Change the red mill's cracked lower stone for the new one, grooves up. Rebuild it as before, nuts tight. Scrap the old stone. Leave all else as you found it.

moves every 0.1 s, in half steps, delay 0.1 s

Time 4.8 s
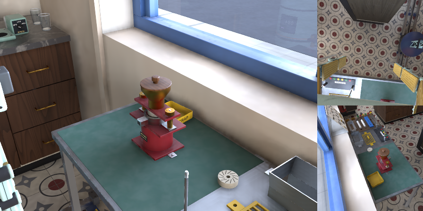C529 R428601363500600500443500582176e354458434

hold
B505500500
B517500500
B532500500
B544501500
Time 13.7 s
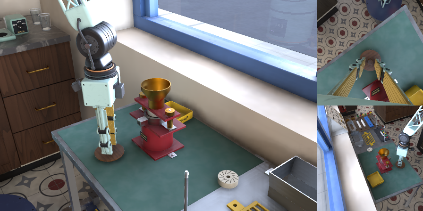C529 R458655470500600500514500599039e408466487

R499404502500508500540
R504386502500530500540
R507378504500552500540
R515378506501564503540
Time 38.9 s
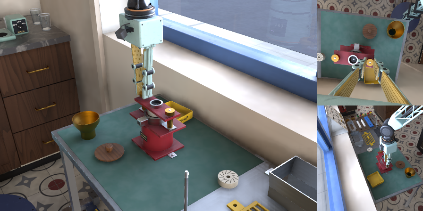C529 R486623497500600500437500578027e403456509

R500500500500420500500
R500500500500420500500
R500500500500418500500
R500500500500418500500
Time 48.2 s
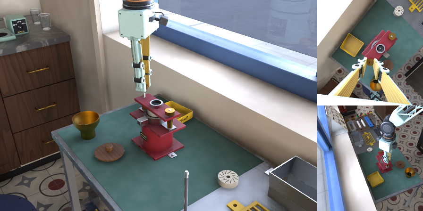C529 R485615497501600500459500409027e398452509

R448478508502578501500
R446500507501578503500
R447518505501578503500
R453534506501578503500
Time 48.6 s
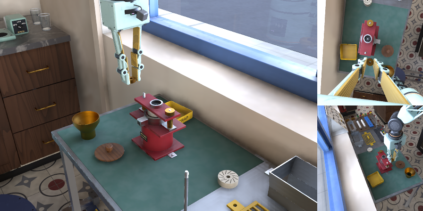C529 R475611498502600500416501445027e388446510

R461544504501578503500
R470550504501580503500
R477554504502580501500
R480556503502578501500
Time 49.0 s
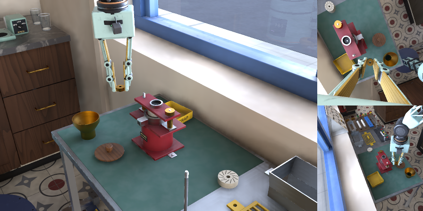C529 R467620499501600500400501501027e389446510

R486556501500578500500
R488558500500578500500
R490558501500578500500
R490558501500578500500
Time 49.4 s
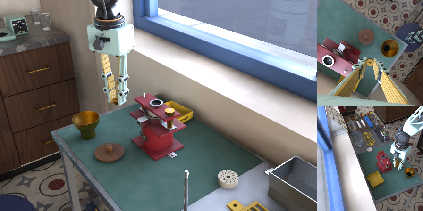C529 R463632500500600500417500556027e396451509

R495558502500578500500
R497558501500578500500
R497560501500580500500
R496560500500580500500
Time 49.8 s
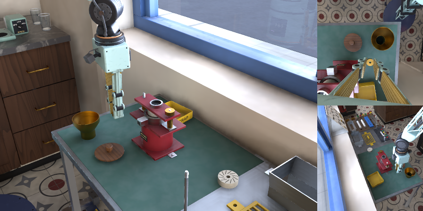C529 R462645500500600500462500592027e404458508

R498558499499574497500
R500552500499548497500
R499542502499522497500
R499526502500506500500
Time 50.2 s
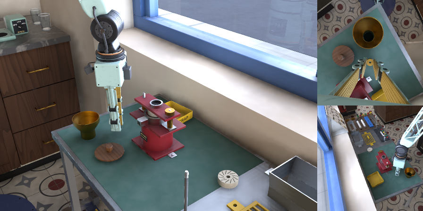C529 R462657500500600500511500599027e412465507

R500512500500500500512
R500504500
R500502500500500500500
hold
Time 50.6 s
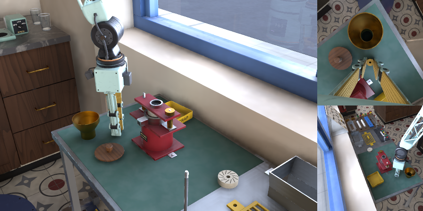C529 R462661500500600500514500599028e415468507

hold
hold
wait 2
R500480500500504500500
R500458500500512500500
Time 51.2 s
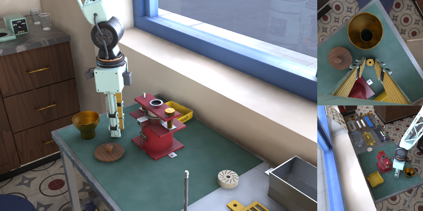C529 R461661500500600500514500599039e415468507

R501432498500536500500
R504420497500562500500
R505414496500574500500
R507414495502578501500
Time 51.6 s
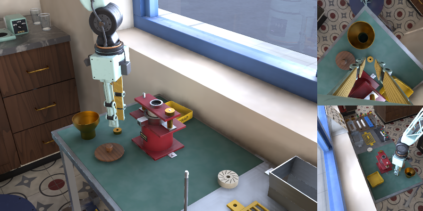C529 R462648500501600500539500592039e406459508

R512416491502578501500
R516414488501578503500
R521416487501576503500
R525420484501576503500
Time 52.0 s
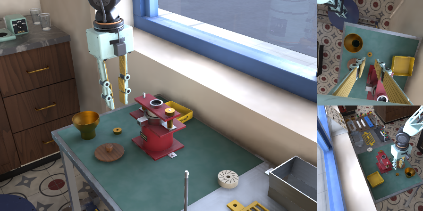C529 R464630498501600500583499556039e394450508

R532422479500576500500
R540426474500576500500
R547434469500578500500
R553444463500578500500
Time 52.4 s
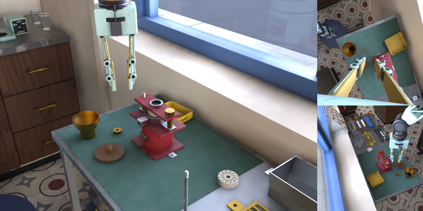C529 R470613494501600500600499503039e387445508

R560456458500576500500
R566466454500576500500
R573484451500578500500
R573496451498578499500
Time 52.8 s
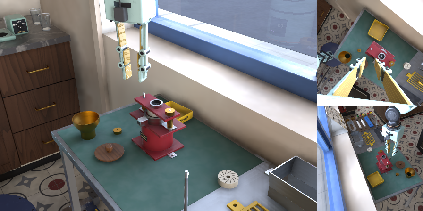C529 R482602485500600500586500449039e390447504

R571514450498576499500
R570528452499576497500
R566544454499576497500
R556556460497576496500
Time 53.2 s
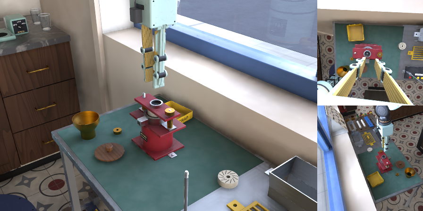C529 R497604475499600501544501410039e401457498

R541566472497570496500
R525572484497558496500
R511564492497534496500
R504550497
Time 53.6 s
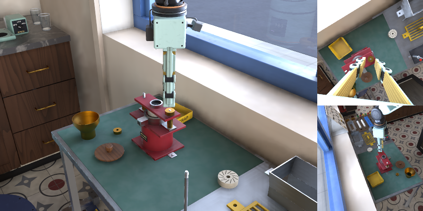C529 R506616469499600501494501400039e412467493

R498528499
R500512500499498497461
R500502500
hold
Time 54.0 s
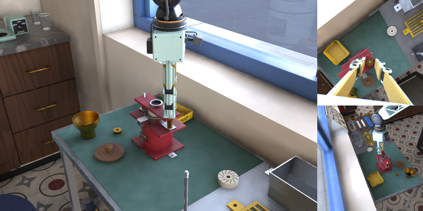C529 R507623468500600500489500401039e414470493

R500502500
R500502500
hold
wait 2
R500502500500466500500
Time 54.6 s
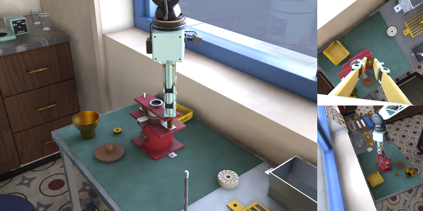C529 R507623468500600500490500401029e414470493

R500502500500434500500
R500502500500418500500
R500502500500418500500
R500502500500418500500
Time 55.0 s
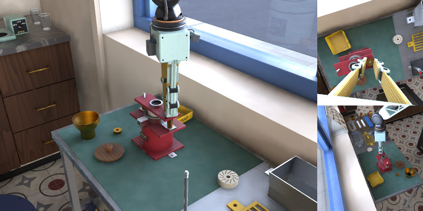C529 R507623468500600500528500404029e414470493

R500502500500418500500
R500502500500418500500
R500502500498418499500
R500502500498418499500
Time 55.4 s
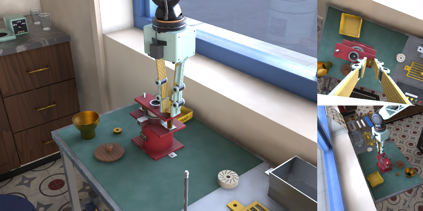C529 R507623468500600500578500437029e414470493

R500502500500418500500
R501502498500420500500
R501502498498420499500
R501502498498418499500
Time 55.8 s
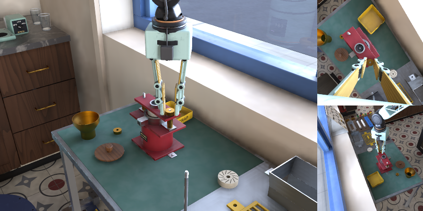C529 R507623469500600501600500492029e414470493

R500502500498418499500
R501502498500418500500
R501502498500418500500
R501502498500420500500
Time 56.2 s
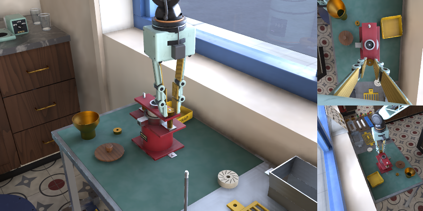C529 R507623469500600500586500551029e414470493

R501502498498420499500
R501502498498418499500
R503502499498418499500
R503502499500420500500
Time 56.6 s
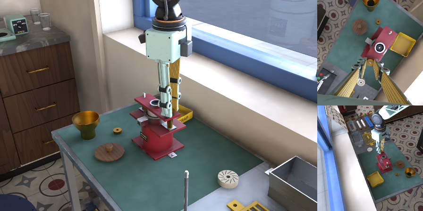C529 R507623468500600500542500591029e414470493

R503502499500420500500
R503502499498420499500
R502502501498418499500
R502502501500418500500
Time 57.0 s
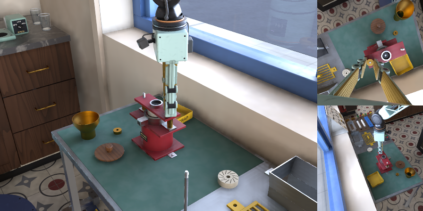C529 R507623468500600500483500599029e414470493

R502502501500418500500
R500502500500418500500
R502502501500420500500
R502502501500420500500
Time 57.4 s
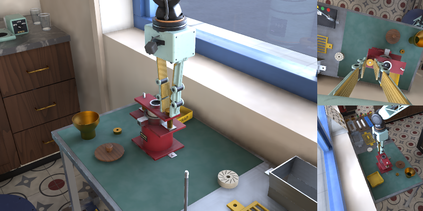C529 R507623468500600500430500571029e414470493

R502502501501418498500
R502502501501418498500
R500502500500420500500
R500502500498420499500
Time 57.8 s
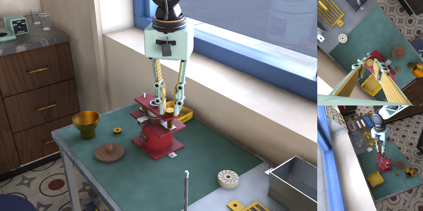C529 R507623468500600501402500519029e414470493

R500502500498420499500
R502502501500418500500
R502502501500418500500
R500502500500418500500
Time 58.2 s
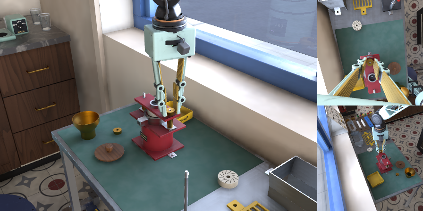C529 R507623468500600500408500460029e414470493

R500502500500420500500
R500502500500422500510
R500502500500442500500
R500502500500468500500
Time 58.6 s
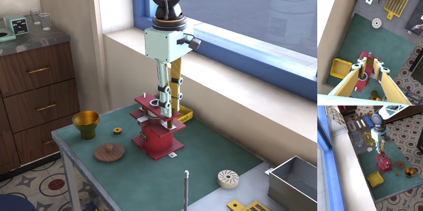C529 R507623468500600500447500415029e414470493

R500500500500488500500
hold
R500498500500500500500
R500500500
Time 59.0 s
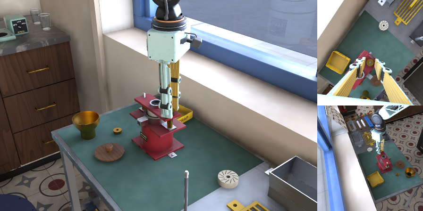C529 R507623468500600500460500408039e414470493

hold
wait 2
R500500500500534500500
R500500500500568500500
R500500500500580500500
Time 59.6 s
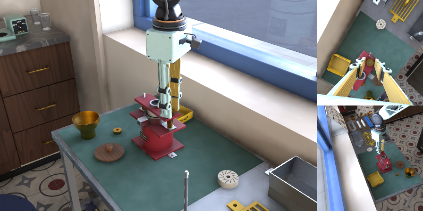C529 R507623468500600500446500416039e414470493

R500500500500580500500
R500500500500582500500
R500500500500582500500
R500500500500580500500
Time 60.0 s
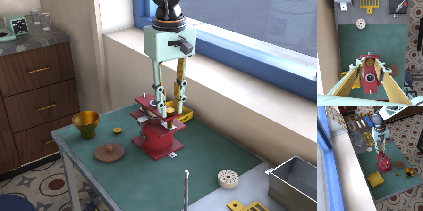C529 R507623468500600500408500462039e414470493

R500500500500580500500
R500500500500582500500
R500500500500582500500
R500500500500580500500
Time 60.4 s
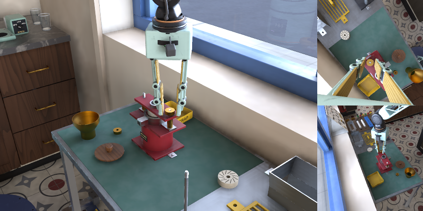C529 R507623468500600500402500522039e414470493

R500500500500580500500
R500500500500582500500
R500500500500582500500
R500500500500580500500
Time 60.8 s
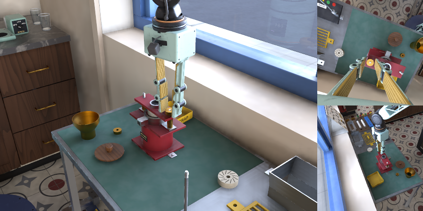C529 R507623468500600500432500573039e414470493

R500500500500580500500
R500500500500580500500
R500500500500582500500
R500500500500582500500
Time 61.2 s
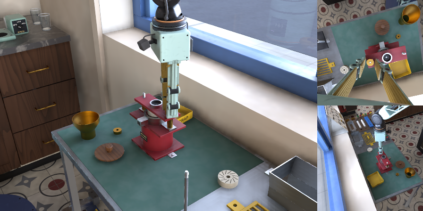C529 R507623468500600500485500599039e414470493

R500500500500580500500
R500500500500580500500
R500500500500580500500
R500500500500580500500
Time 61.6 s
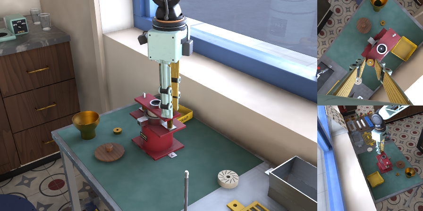C529 R507623468500600500544500590039e414470493

R500500500500580500500
R500500500500582500500
R500500500500582500500
R500500500501582498500
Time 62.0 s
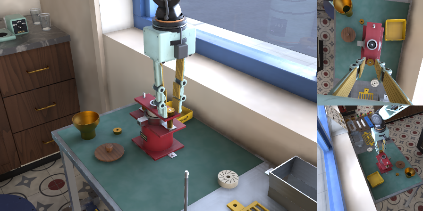C529 R507623468500600500588500548039e414470493

R500500500501580498500
R500498500500580500500
R500500500500580500500
R500500500500572500461
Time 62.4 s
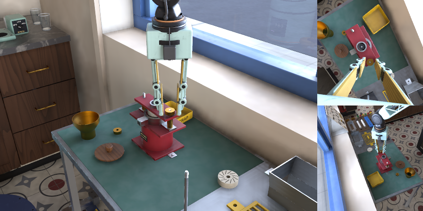C529 R507623468500600500600500490039e414470493

R500500500500548500500
R500500500500514500500
R499500502500468500500
R500500500500434500500
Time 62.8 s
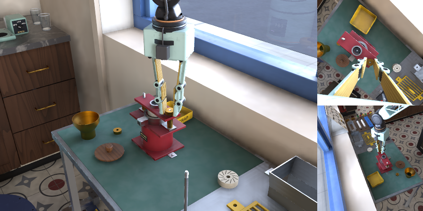C529 R507623468500600500594500466029e414470493

R500500500500418500500
R500500500500418500500
R500500500500418500500
R500500500500418500500
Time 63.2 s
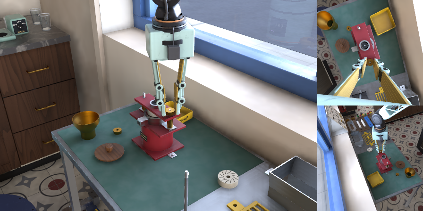C529 R507623468500600500597500524028e414470493

R500500500500420500500
R500500500500420500500
R500500500500418500500
R500500500500418500500
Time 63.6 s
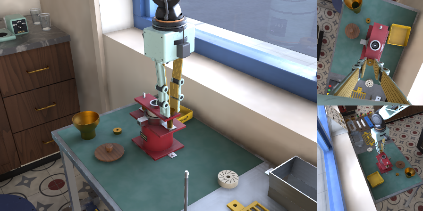C529 R507623468500600500566500575028e414470493

R500500500500420500500
R500500500500420500500
R500500500500420500500
R500500500500418500500
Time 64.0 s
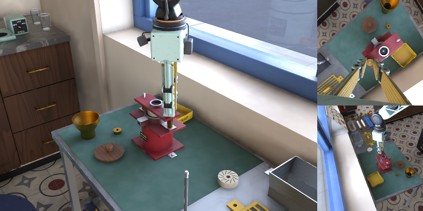C529 R507623468500600500512500599028e414470493

R500500500500418500500
R500500500500420500500
R500500500500420500500
R500500500500418500500
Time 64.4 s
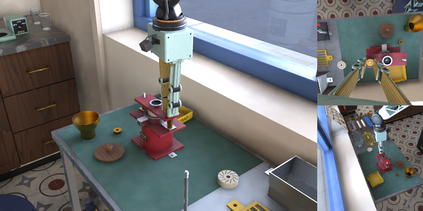C529 R507623468500600500454500589028e414470493

R500500500500418500500
R500500500500418500500
R500500500500420500500
R500500500500420500500
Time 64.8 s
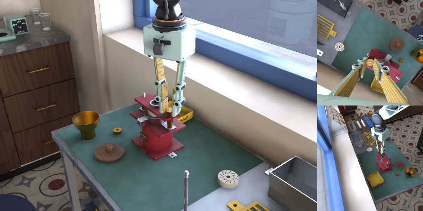C529 R507623468500600500411500546028e414470493

R500500500500418500500
R500500500500418500500
R500500500500418500500
R500500500500420500500
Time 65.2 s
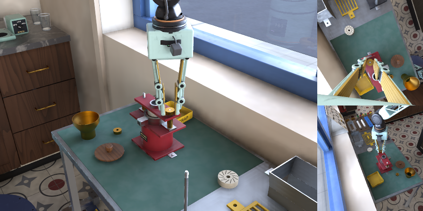C529 R507623468500600500401500487028e414470493

R501500498500420500500
R501500498500418500500
R500500500500418500500
R500500500500420500500
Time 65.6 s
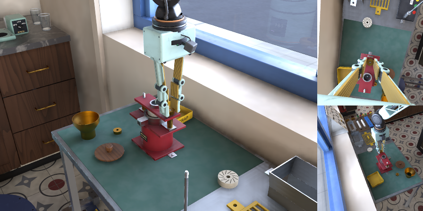C529 R507623468500600500426500433028e414470493

R500500500500432500511
R500500500500458500500
R500500500500480500500
hold
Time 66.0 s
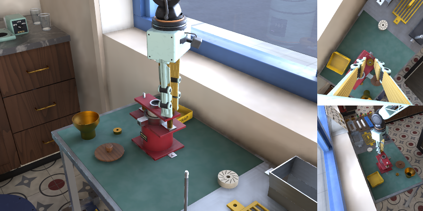C529 R507623468500600500459500409039e414470493

hold
hold
hold
R500500500500534500500
R500500500500568500500
